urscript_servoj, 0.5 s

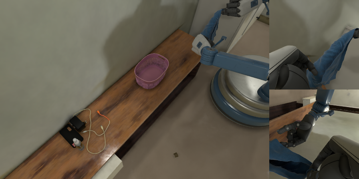R joints 30 2 -92 125 -12 -69 -27, 336 335 361, 81 31 -50, -37 93 -1, 0, tips 22 55 178, 23 75 179, 9 64 89, -15 61 80, -31 59 72. L joints -47 12 39 113 102 -64 -20, 283 410 186, 18 -83 -53, -98 -21 0, 16, tips 22 -41 177, 27 -99 179, 1 -59 102, -16 -57 94, -31 -55 85. Torso joints 256. Camera -334 1273 1038, 49 -24 -84, -45 -89 -1
servoj([0.5267, 0.0355, -1.5978, 2.1862, -0.2024, -1.1965, -0.4786]) # right
rq_move(255) # right
set_thumb([0.022, 0.055, 0.178]) # right
set_index([0.023, 0.075, 0.179]) # right
set_middle([0.009, 0.064, 0.089]) # right
set_ring([-0.015, 0.061, 0.080]) # right
set_little([-0.031, 0.059, 0.072]) # right
servoj([-0.8125, 0.2062, 0.6790, 1.9690, 1.7866, -1.1160, -0.3565]) # left
rq_move(225) # left
set_thumb([0.022, -0.041, 0.177]) # left
set_index([0.027, -0.099, 0.179]) # left
set_middle([0.001, -0.059, 0.102]) # left
set_ring([-0.016, -0.057, 0.094]) # left
set_little([-0.031, -0.055, 0.085]) # left
set_torso([0.256])

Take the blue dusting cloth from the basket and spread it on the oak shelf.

set_thumb([0.024, 0.082, 0.168]) # right
set_index([0.028, 0.048, 0.168]) # right
set_ring([-0.015, 0.061, 0.079]) # right
set_little([-0.030, 0.059, 0.073]) # right
servoj([-0.8124, 0.1720, 0.6332, 2.0018, 1.7404, -1.0840, -0.3498]) # left
rq_move(233) # left
set_thumb([0.021, -0.044, 0.177]) # left
set_index([0.026, -0.091, 0.178]) # left
set_middle([0.001, -0.062, 0.106]) # left
set_ring([-0.016, -0.057, 0.093]) # left
set_little([-0.030, -0.055, 0.085]) # left
